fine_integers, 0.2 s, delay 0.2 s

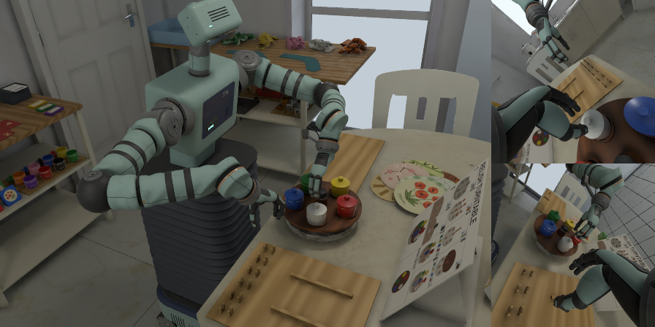R 420 -287 941, 0 0 -100, 51 86 0, 52, tips 13 7 105, 20 72 105, 5 72 105. L 481 -86 915, 0 0 -100, -10 100 0, 24, tips 13 -20 105, 20 -57 106, 5 -58 105. Base. Camera 819 -1021 1637, -44 72 -53, 87 48 -7
41968,-28690,94101,-8275,-30281,-14,5188,1271,713,10454,1966,7152,10527,482,7170,10510,48060,-8619,91458,1543,-31369,-26,2440,1296,-2025,10481,2022,-5651,10569,535,-5797,10536,0,0,0

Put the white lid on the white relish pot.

41965,-28617,94121,-8277,-30282,-6,5175,1259,683,10453,1961,7145,10530,479,7189,10512,46918,-315,93976,1685,-31368,-54,2878,1309,-1920,10478,2023,-5993,10565,531,-6008,10576,-2,-2,-1
